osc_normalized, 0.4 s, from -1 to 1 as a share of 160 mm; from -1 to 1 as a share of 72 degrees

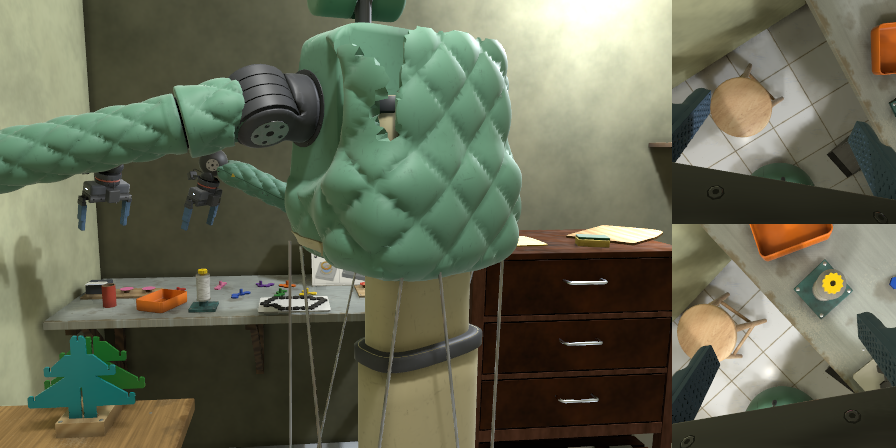R 749 131 309, 29 16 -94, 48 -88 0, 110. L 707 421 340, 29 8 -95, 27 -96 0, 110. Base. Camera -861 742 553, 80 -58 -15, -58 -81 0

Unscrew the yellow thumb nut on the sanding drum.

[0.002, -0.005, -0.001, 0.000, 0.000, 0.000, -1.00, 0.002, -0.005, 0.001, 0.000, 0.000, 0.000, -1.00, 0.249, -0.068, -0.019]
